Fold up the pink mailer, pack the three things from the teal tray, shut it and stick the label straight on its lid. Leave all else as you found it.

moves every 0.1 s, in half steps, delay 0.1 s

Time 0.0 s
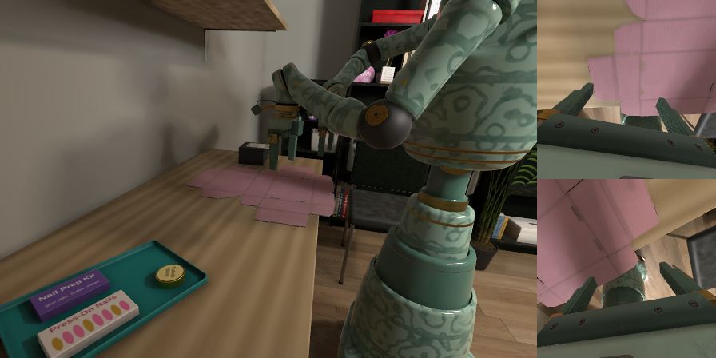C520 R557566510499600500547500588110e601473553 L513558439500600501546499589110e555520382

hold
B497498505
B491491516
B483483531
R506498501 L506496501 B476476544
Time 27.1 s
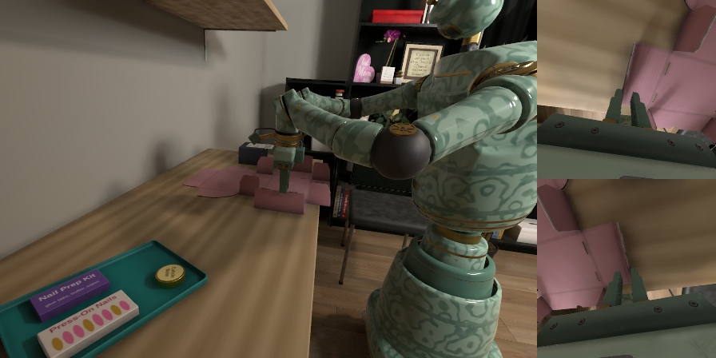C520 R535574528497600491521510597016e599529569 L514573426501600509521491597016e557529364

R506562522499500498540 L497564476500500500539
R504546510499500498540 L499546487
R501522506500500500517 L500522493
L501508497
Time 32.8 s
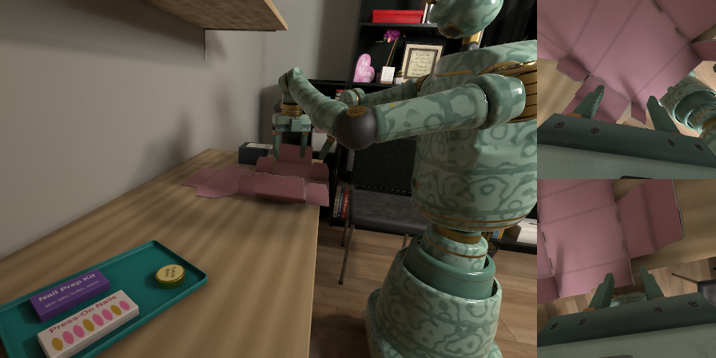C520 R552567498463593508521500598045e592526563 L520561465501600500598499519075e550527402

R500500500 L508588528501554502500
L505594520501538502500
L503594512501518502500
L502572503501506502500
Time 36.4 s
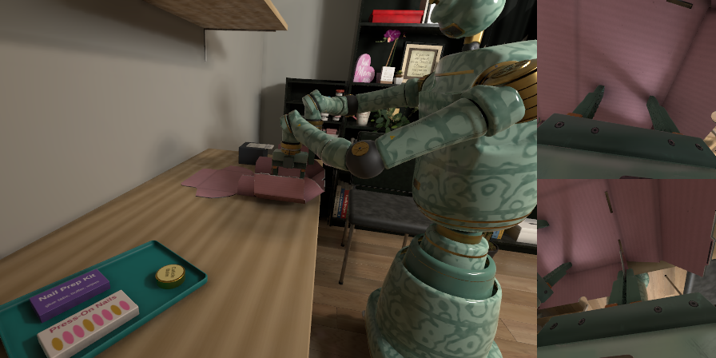C520 R543575501510599498521500598003e586524555 L521590472500600501598500479075e560545411

R468526508491500454500
R474528507492500460500
R478528506492500472500
R483526503493502485500
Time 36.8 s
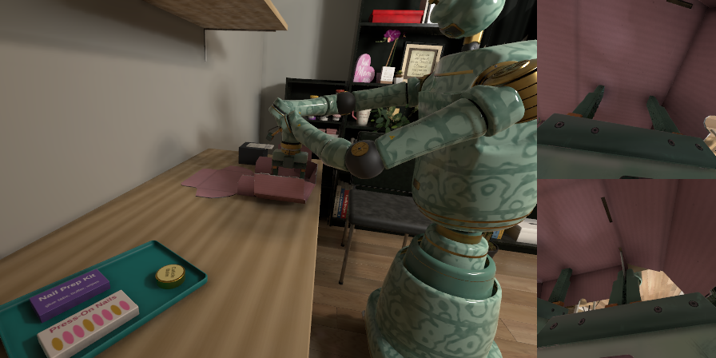C520 R536578503546588490521500598003e576522537 L521590472500600501598500479075e560545411

R489522502
R496518500498500501537
hold
hold
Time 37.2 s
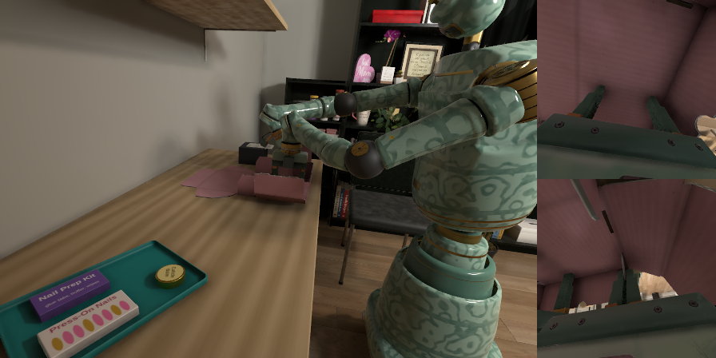C520 R533580503552584487522501598004e574522527 L521590472500600501598500479075e560545411

hold
hold
R474500504501500513500
R440502513507500531500
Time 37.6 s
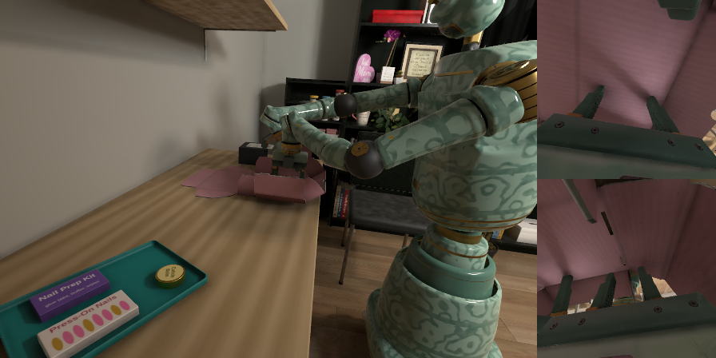C520 R534581503551585487522502598040e574523528 L521590472500600501598500479075e560545411

R417502518509500541500
R410502518511500545500
R411502519512500547500
R411504519512498547500
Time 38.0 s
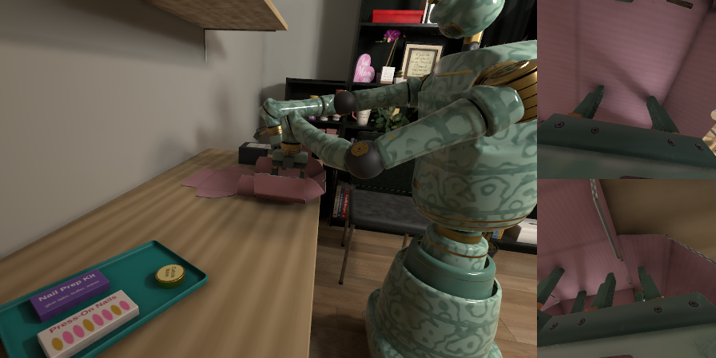C520 R519582507527596493522501598040e573520528 L521590472500600501598500479075e560545411

R414504517510498543500
R422502515508500540500
R442502512507500531500
R463502509505500520500
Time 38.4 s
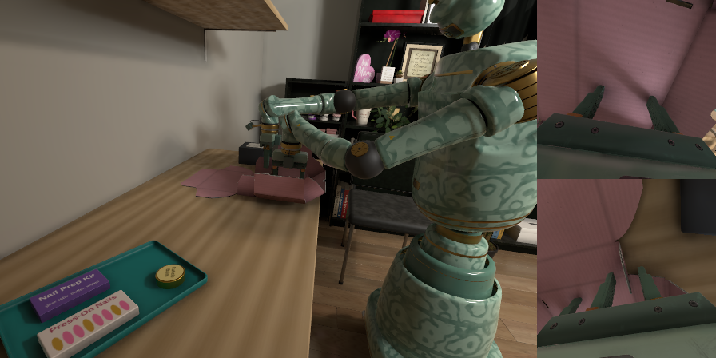C520 R501582510495600501520500598040e573520527 L521590472500600501598500479075e560545411

R479502504502500511500
R489502502
hold
hold
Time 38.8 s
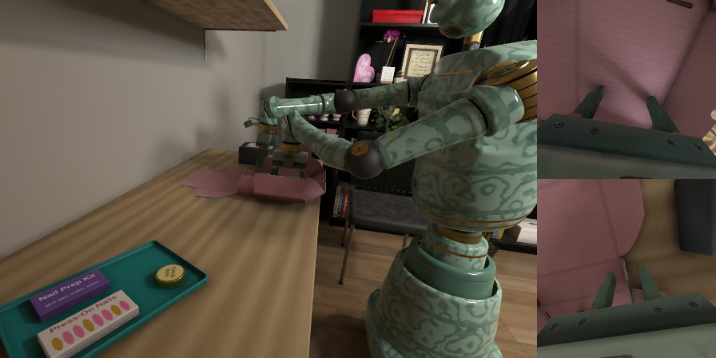C520 R496582511486599503520500598040e573520528 L521590472500600501598500479075e560545411

hold
hold
R498504501
hold
R498504501
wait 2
R497502499500500500496
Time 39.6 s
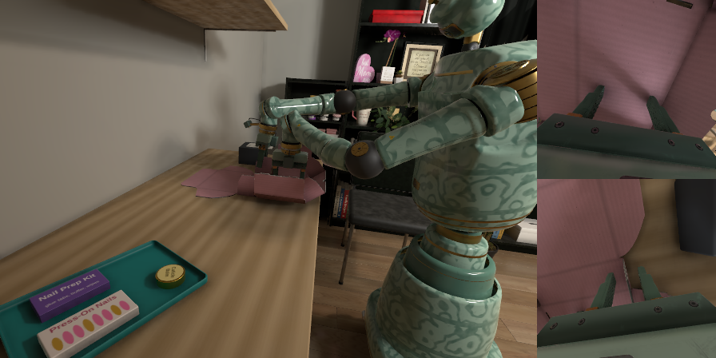C520 R496582511486599503520500598040e573520528 L521590472500600501598500479075e560545411

R494502499501500502500
R492502498499500503500
hold
hold
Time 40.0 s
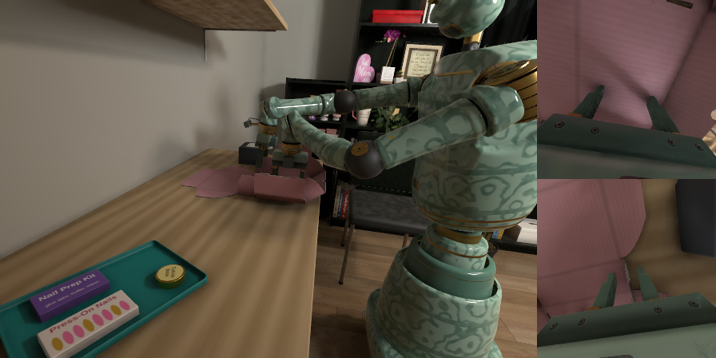C520 R495582511484599503521501598036e573520527 L521590472500600501598500479075e560545411

hold
R498504501500500500496
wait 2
R498502501500500500496
hold
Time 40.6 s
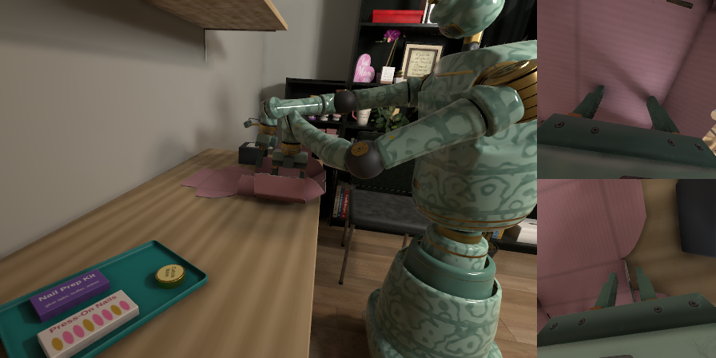C520 R495582511484599503520501598032e573520528 L521590472500600501598500479075e560545411

R498502501500500500496
hold
R497502502500500500496
hold
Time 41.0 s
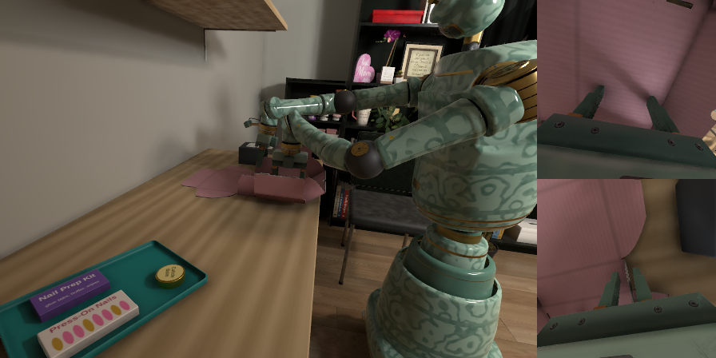C520 R495582511484599503520501598024e574520528 L521590472500600501598500479075e560545411

R497502499499500498496
hold
R497502499502500499496
hold
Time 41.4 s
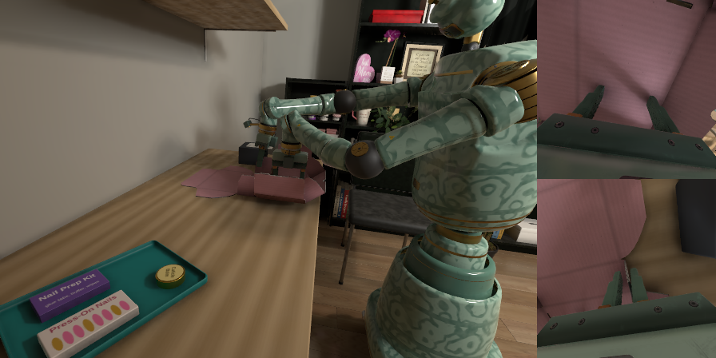C520 R495582511484599502521501598016e573520527 L521590472500600501598500479075e560545411

R498502501500500500497
R498502501
R498502501500500500497
hold
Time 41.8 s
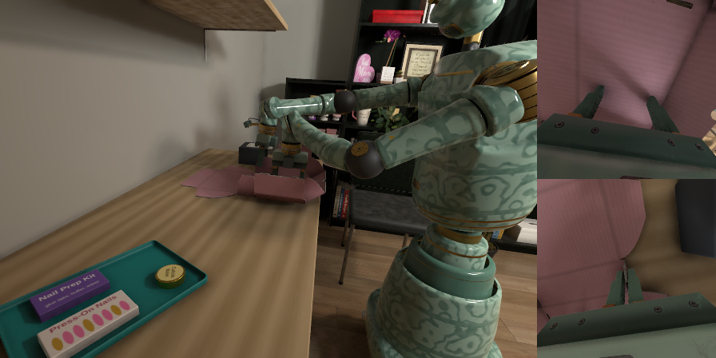C520 R495582511484599503521500598007e573520527 L521590472500600501598500479075e560545411

R498502501
R502498499
R511490498
R520484497
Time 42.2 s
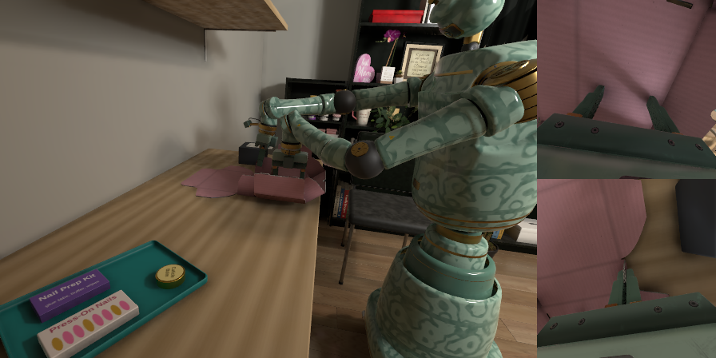C520 R495582511484599503520500598003e573520528 L521590472500600501598500479075e560545411

R527480495500500500500
R531482493501500502500
R537484491501500502500
R540488489499500503500
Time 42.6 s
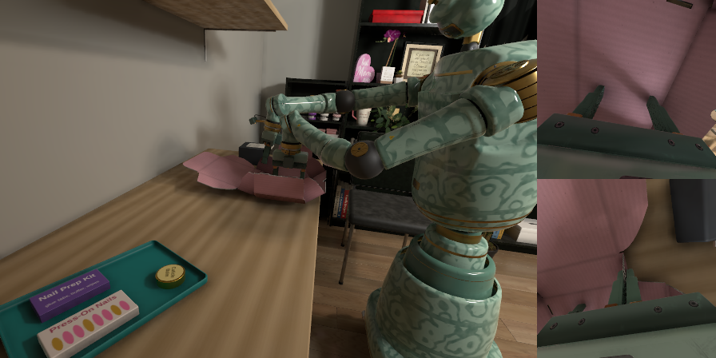C520 R501578510482598504521500598003e576520538 L521590472500600501598500478075e560545411

R540496489
R542502488500498500500
R540508489501498502500
R539514490
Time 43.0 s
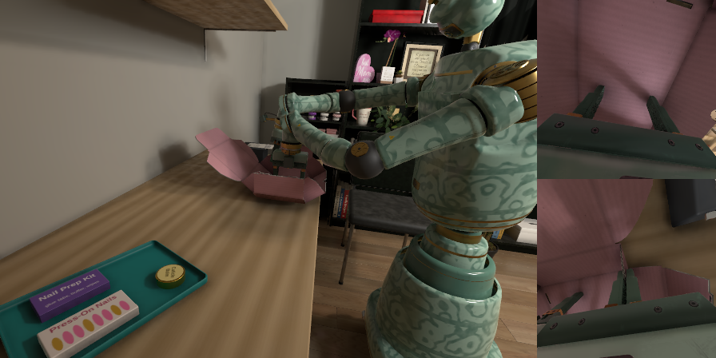C520 R509577509478597505521500598003e580520547 L521590472500600501598500478075e560545411

R538520489500498500500
R534526491
R531530490500500500500
R525530491
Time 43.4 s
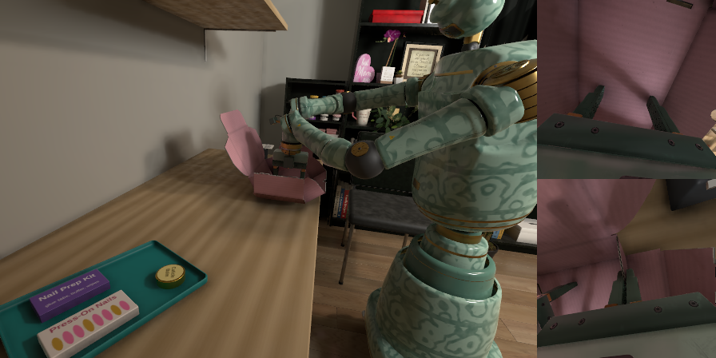C520 R516579507474596506521500598003e583522553 L521590472500600501598500478075e560545411

R522530494
R516526495 L498502497
L498460497
L498416489499498503500
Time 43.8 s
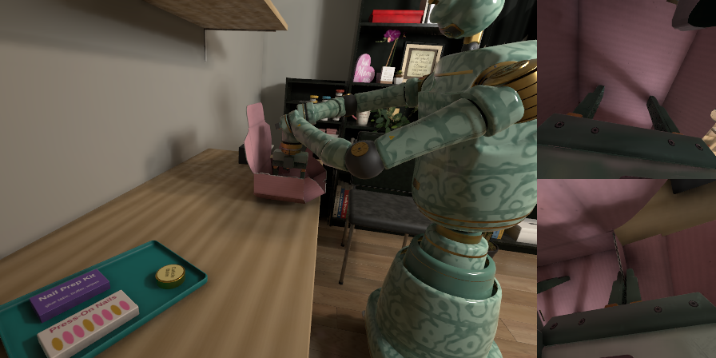C520 R521583506473596506521500598003e585524554 L521589472500600500598500478075e560545411

L504400476501498509500
L509404464503498512500
L511406456504498514500
L516418446503500517500e470438417
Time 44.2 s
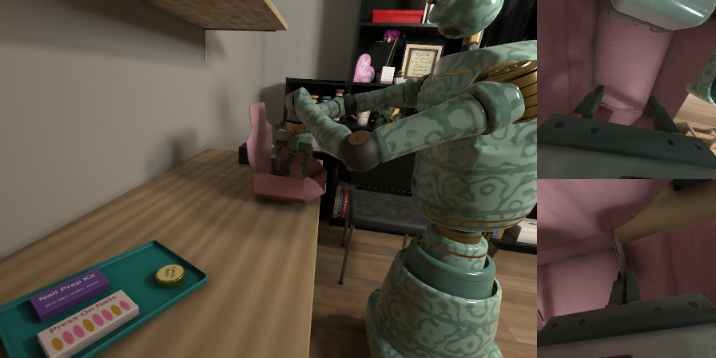C520 R521583506474596506521500598003e585524554 L522570467494600501598506479075e554538403

L524440431502500515500e480446407
L531470425e497472411
L534502425501498502500
L528518443
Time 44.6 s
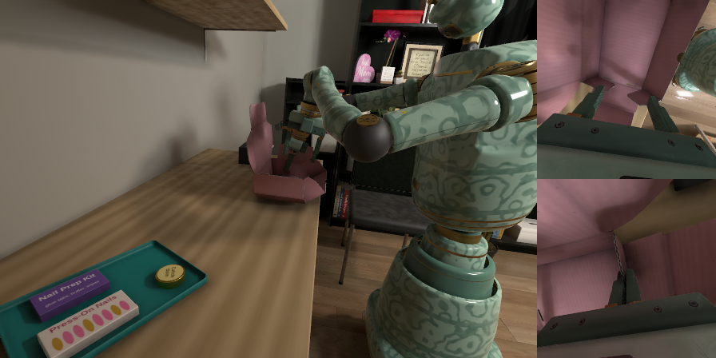C520 R521583506474596506521500598003e585524554 L527557454483598504596517479075e550528385

L519516462
L509508480
L504504491499500498500
hold
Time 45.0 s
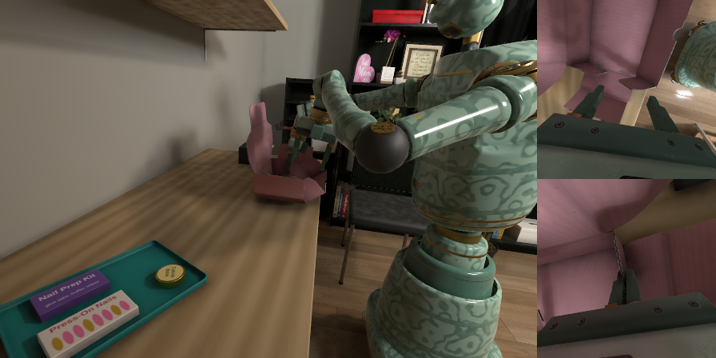C520 R521583506474596506521500598003e585524554 L531560445483598504596518480075e553530375

hold
hold
L499526498
R500508500 L497548499
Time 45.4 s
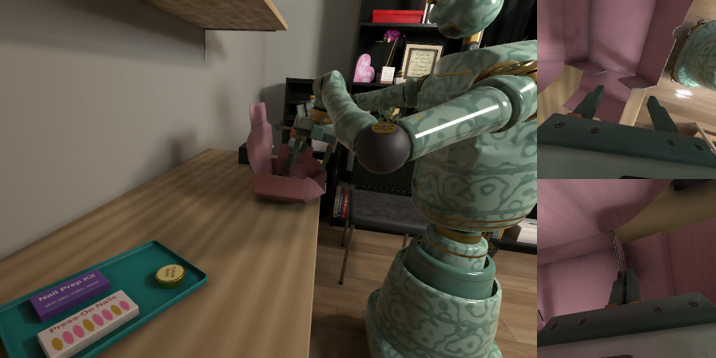C520 R521583506474596506521500598003e585524554 L531561444483598504596518479075e553530375

R500510500500498504500 L491542501
R502512499501498509500 L487524501e511528510
R503514501502500511500 L485514502
R504512500504500510500 L482508504500500500500
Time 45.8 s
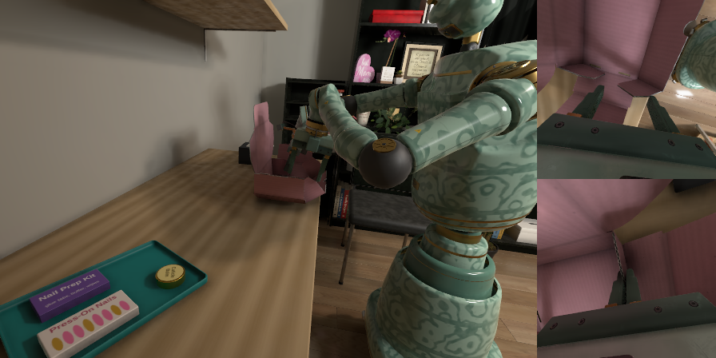C520 R521584506469595506520500598003e586525555 L529569445483599504596517479075e556537376

R502510499 L476506507499500494500
R502508499500500500500 L468506508496500490500
L463512509497500488500
L464516510497500488500
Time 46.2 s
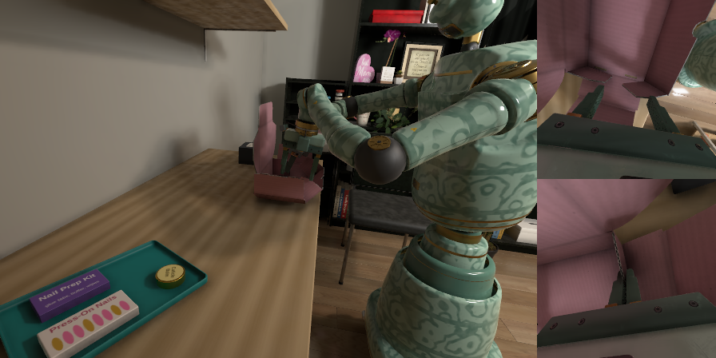C520 R521585506465593508521500598003e587526556 L523569446489599502597511479075e555537380

L466520509497500488500
L469524507496500490497
L480524505496500490500
R500506500 L492522502496498490494
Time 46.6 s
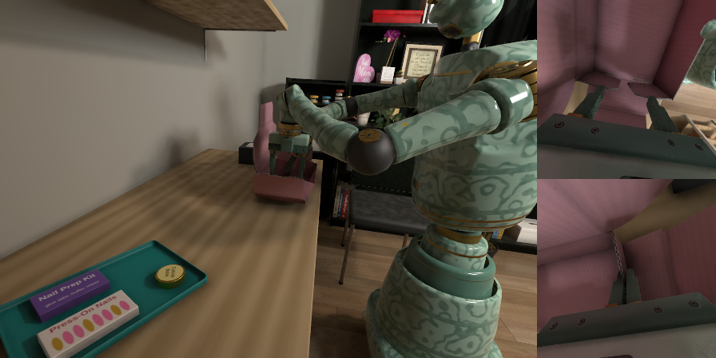C520 R521585506465593508521500598003e587526556 L516571448500600500598500478072e553535387

L499522503499498494500
L504524502500500500496
L504524500
R500504500499500498527 L507524500
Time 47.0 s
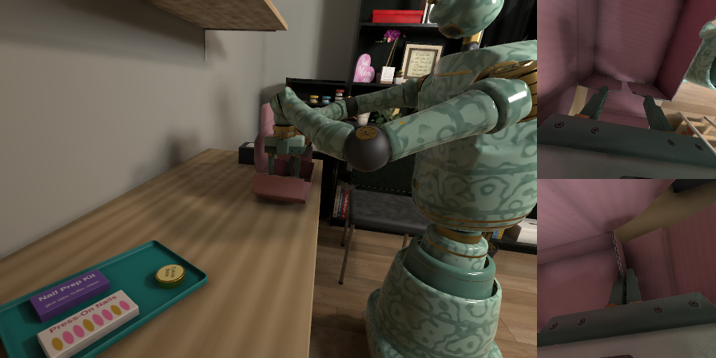C520 R521585506465593508521500598003e587527556 L515573449505600499598495479063e552534390

hold
hold
hold
R497492499
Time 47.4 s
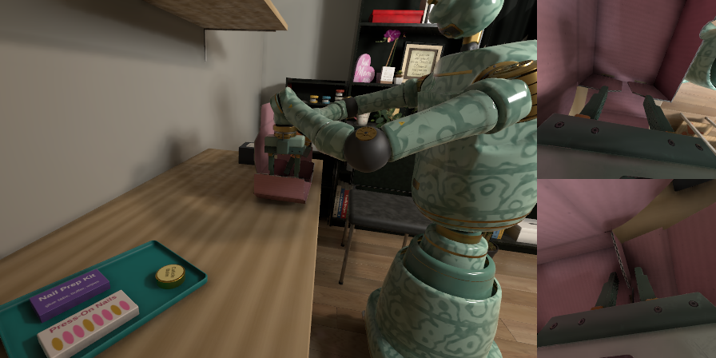C520 R522586506465594507521500598030e587527556 L515573449504600500598496479062e552535390

R497452499
R500408500
R504390510499500498500
R507396524495498496500
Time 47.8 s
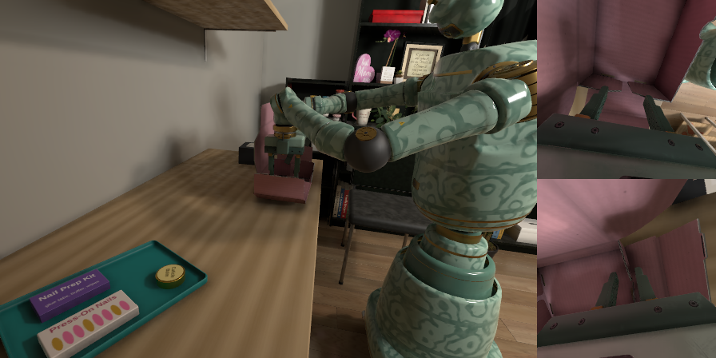C520 R522572506465594507520500598030e586521557 L515573449504600500598496479062e552535390

R520416551485498491500
R533440581476496484500
R537462599472494482500
R535482603471494483500
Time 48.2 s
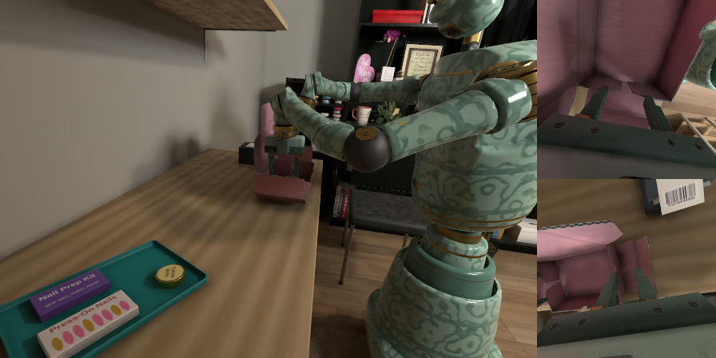C520 R527556519473596494518511598030e593512568 L515573449504600500598496479062e552535390

R528508603473496483500
R523532599476496484500
R515562570485498491500
R509586541493500497500
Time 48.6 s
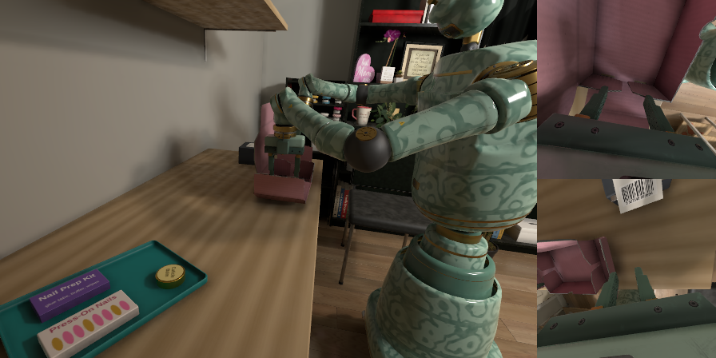C520 R533560541485595475517528594030e608514579 L515573449504600500598496479062e552535390

R503590517
R500580504
R500556500
R499530498
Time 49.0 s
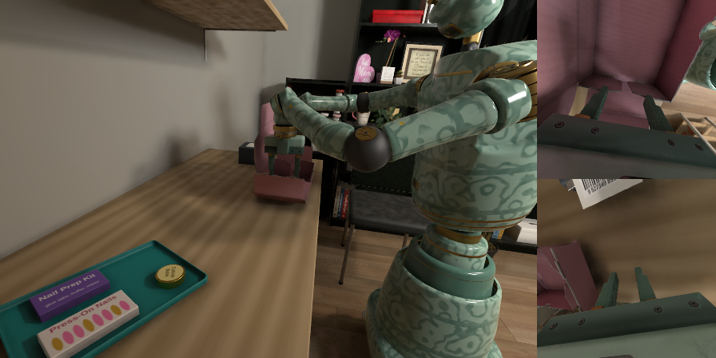C520 R534578544486595473517529594030e611522580 L515573449504600500598496479062e552535390

R499512498
R500504500
hold
hold
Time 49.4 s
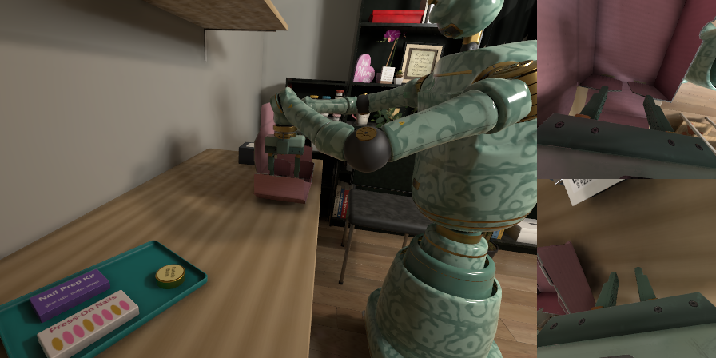C520 R534581544485595473517529594030e611524579 L516573449504600500598496479062e552535390

hold
hold
hold
R499498498
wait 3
R490502452
